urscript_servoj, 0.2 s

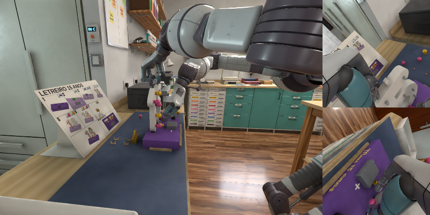R joints 129 42 -102 112 72 -46 -23, 755 -37 98, 54 -18 -82, 4 98 -18, 19, tips 21 31 153, 23 86 155, 9 54 93. L joints 130 31 -85 95 74 -70 43, 819 -24 249, 1 0 -100, -91 42 -1, 0, tips 30 -55 100, 26 -60 154, 8 -55 93. Torso joints 387. Base. Camera 683 716 354, 12 -96 -27, -99 -13 0
servoj([2.2579, 0.7315, -1.7888, 1.9509, 1.2567, -0.8056, -0.3973]) # right
rq_move(214) # right
set_thumb([0.021, 0.031, 0.153]) # right
set_index([0.023, 0.086, 0.155]) # right
set_middle([0.009, 0.054, 0.093]) # right
servoj([2.2664, 0.5345, -1.4891, 1.6533, 1.2889, -1.2233, 0.7448]) # left
rq_move(255) # left
set_thumb([0.030, -0.055, 0.100]) # left
set_index([0.026, -0.060, 0.154]) # left
set_middle([0.008, -0.055, 0.093]) # left
set_torso([0.387])
set_base([0.000, 0.000, 0.0000])

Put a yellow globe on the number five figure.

servoj([2.2408, 0.7450, -1.7707, 1.9885, 1.1885, -0.7682, -0.3559]) # right
rq_move(218) # right
set_thumb([0.021, 0.032, 0.153]) # right
set_index([0.023, 0.082, 0.155]) # right
set_index([0.026, -0.059, 0.153]) # left
set_base([0.000, 0.000, 0.0001])
